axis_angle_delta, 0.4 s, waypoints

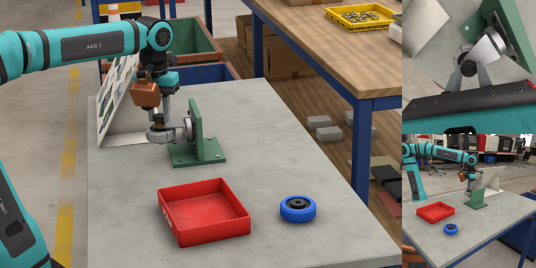R 416 176 120, 0 0 -100, 84 -54 0, 31. Camera 102 -1444 763, 23 89 -39, 96 -28 -6

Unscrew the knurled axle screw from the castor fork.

position: 0.1 0.0 0.0; rotation: 0.00 0.00 1.00 58.2; gripper: 0.1
